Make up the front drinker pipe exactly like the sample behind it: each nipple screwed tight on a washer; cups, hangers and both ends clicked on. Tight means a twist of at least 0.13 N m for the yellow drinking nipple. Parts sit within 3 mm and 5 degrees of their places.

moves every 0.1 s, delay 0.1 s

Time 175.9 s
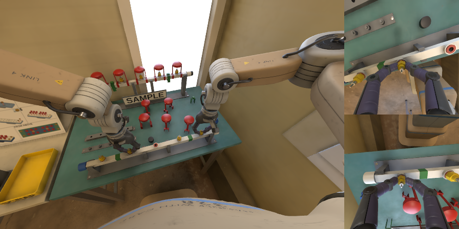C549 R534620327500600500400500492012t500485645i500514646e580527312 L451619304500600500599500489012t500515645i500486646e413512290

R499498498500533500500 L499499498500533500500
R500499499500532500500 L500498499500531500500e499501500
R500498499500524500500 L500498499500524500500e495506501
R500499499500500500500 L500499499500500500500e500502501
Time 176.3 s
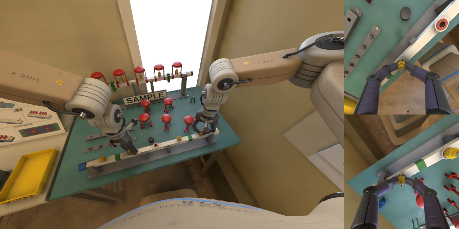C549 R534620327499600500407500536013t500485645i500514646e580527312 L451620304500600500584500446012t500515645i500486646e413512290

Le503498500
hold
hold
hold
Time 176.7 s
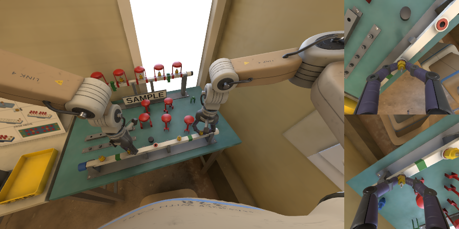C549 R534619327499600500405500531012t500485645i500514646e581527312 L451620304500600500586500450012t500515645i500486646e413512290

L500498499500501500500
L500498499500507500500
L500498499500513500500
L500498499500516500500e498502501
L500499498500517500500e495507502
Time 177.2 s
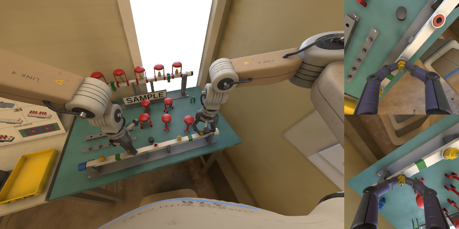C549 R534620327499600500405500531012t500485645i500514646e581527312 L451620304500600500578500437012t500515645i500486646e413512290

L499499498500517500500
L499499498500517500500
L500498499500514500500
R500499499500500500500 L500499499500498500500
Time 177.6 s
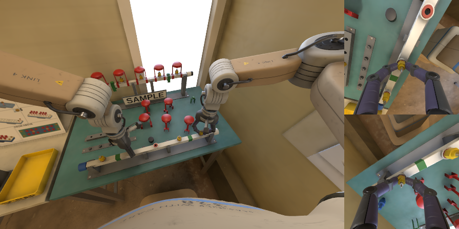C549 R534620327499600500405500531012t500485645i500514646e581528312 L451620304500600500563500422012t500515645i500486646e413513290

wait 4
Rt500516493i500477489 Lt500484493i500524489
Rt500506498i500491497 L500499499500501500500t500494498i500510497
Rt500499500i500501500 Lt500501500i500499500
Rt500497500i500503500 Lt500503500i500497500
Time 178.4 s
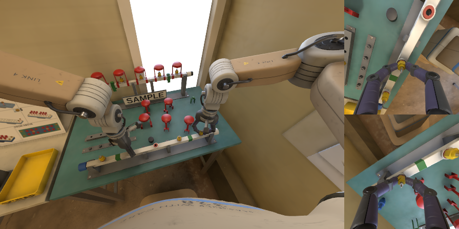C549 R534620327499600499405500531014t500484645i500514646e581528312 L451620304500600500567500426013t500516646i500486646e412514290

Rt500496500i500504500 Lt500504500i500495500
R500497498t500494500i500507500 L499497498t500507500i500493500
R500490498e498492499 L499488498t500505500
R500481498e498481497 L500477498500498500500
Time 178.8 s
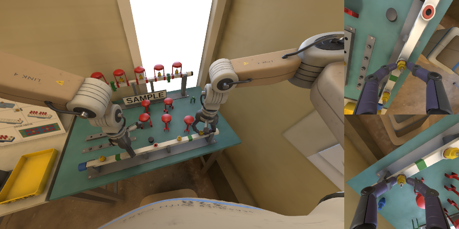C549 R534620327499600499405500531022t500480645i500519646e581528312 L451620304500600500567500426022t500520646i500481647e412513290

R500469499t500499501e499475495 L500464499500490500500i500499500
R499460499e500469492 L498459500500479500500
R499457499e499466490 L491472506500465500500
R499459498e499470490 L483491513500455500500
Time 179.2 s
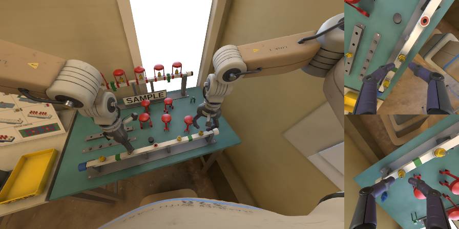C549 R534608327499600500405499531030t500477646i500523646e581517310 L451607304500600500577500436029t500523646i500477647e410505286

R499466499e499478492 L477504519500449500500
R500477499e498484493 L474510521500449500500
R500486499e497487494 L474511521500449500500
R500492499e496491496 L474511521501449501500
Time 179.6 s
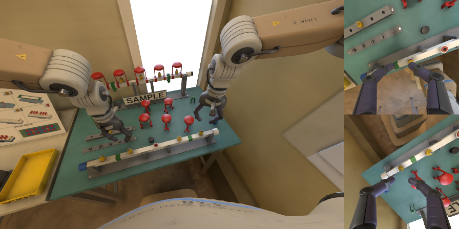C549 R534594327499600500405499531030t500477646i500523646e581506305 L441608313500600499600500509029t500523646i500477647e402510285

R500496499 L474510520501449501500
L473511521501448501500
L474511521501448500500
L475511521501449500500
